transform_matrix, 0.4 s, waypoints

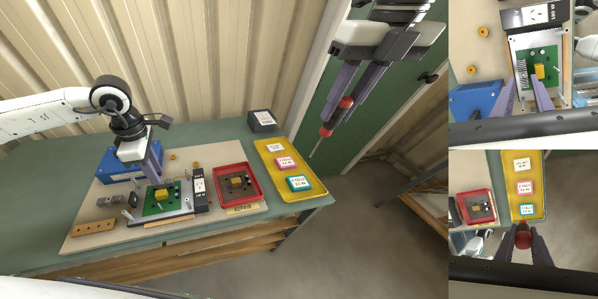R 485 -202 308, 0 0 -100, 8 -100 0, 29. L 395 260 110, 0 0 -100, -94 -34 0, 34. Base. Head 8 45. Camera 151 11 498, 70 10 -71, 14 -99 0
right matrix: 0.997 0.081 -0.001 0.485 0.081 -0.997 -0.002 -0.202 -0.001 0.002 -1.000 0.308; gripper: 0.029
left matrix: 0.342 -0.940 0.005 0.395 -0.940 -0.342 0.001 0.260 0.001 -0.005 -1.000 0.110; gripper: 0.034
base: 0.000 0.000 0.000
head: 0.138 0.787

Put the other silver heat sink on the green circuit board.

right matrix: 0.997 0.081 0.000 0.485 0.081 -0.997 -0.002 -0.202 0.000 0.002 -1.000 0.309; gripper: 0.000
left matrix: 0.342 -0.940 0.001 0.361 -0.940 -0.342 0.002 0.332 -0.001 -0.001 -1.000 0.130
